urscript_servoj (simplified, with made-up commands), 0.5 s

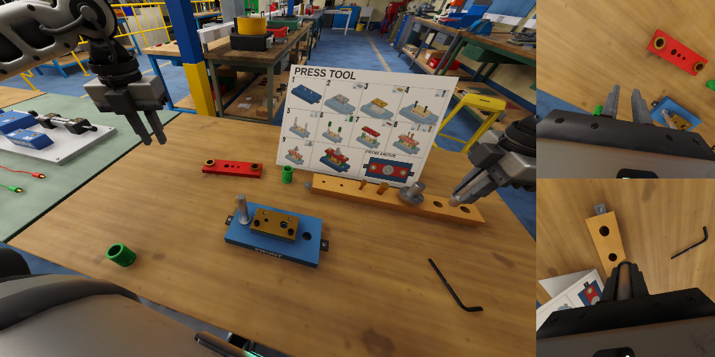R joints 93 54 -88 89 91 -94 -57, 487 -299 108, 0 0 -100, -100 -5 0, 19. L joints 117 80 -99 112 -79 104 -124, 360 380 182, 0 0 -100, 41 -91 0, 22. Torso joints 413. Base. Head 19 46. Camera 116 26 407, 66 22 -72, 32 -95 0
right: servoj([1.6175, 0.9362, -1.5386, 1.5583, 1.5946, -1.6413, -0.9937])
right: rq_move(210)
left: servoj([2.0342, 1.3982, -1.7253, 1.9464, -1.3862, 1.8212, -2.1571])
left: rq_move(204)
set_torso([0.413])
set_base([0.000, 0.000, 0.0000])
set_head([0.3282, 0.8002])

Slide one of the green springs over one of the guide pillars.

right: servoj([1.6088, 0.7833, -1.5228, 1.9100, 1.6203, -1.6308, -0.4886])
right: rq_move(255)
left: servoj([2.0190, 1.5048, -1.7323, 2.0503, -1.3430, 1.8405, -2.0609])
left: rq_move(125)
set_torso([0.416])
set_base([0.000, 0.000, -0.0002])
set_head([0.3298, 0.7994])
